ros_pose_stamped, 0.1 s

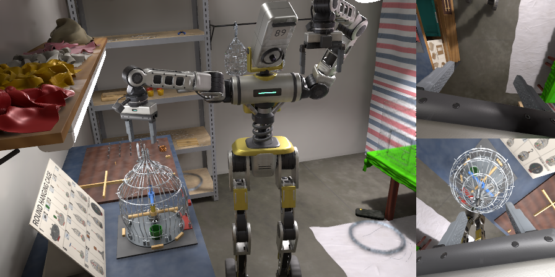R 478 -470 356, 0 0 -100, -32 -95 0, 71. L 378 136 532, 0 0 -100, 0 100 0, 110. Base. Camera 1556 -231 791, -92 -2 -38, 0 100 -6
right_pose: {position: {x: 0.4776, y: -0.4704, z: 0.3561}, orientation: {x: 0.987, y: -0.163, z: 0.002, w: 0.001}}
right_gripper: {position: 0.0714}
left_pose: {position: {x: 0.3777, y: 0.1356, z: 0.5316}, orientation: {x: 0.000, y: 1.000, z: 0.000, w: 0.000}}
left_gripper: {position: 0.1100}
base: {forward: 0.0000, left: 0.0000, turn_left: 0.000}

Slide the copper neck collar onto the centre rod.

right_pose: {position: {x: 0.4311, y: -0.4852, z: 0.3401}, orientation: {x: 0.981, y: -0.193, z: 0.002, w: 0.001}}
right_gripper: {position: 0.0523}
left_pose: {position: {x: 0.3778, y: 0.1354, z: 0.5315}, orientation: {x: 0.000, y: 1.000, z: 0.000, w: 0.000}}
base: {forward: -0.0001, left: 0.0000, turn_left: 0.000}
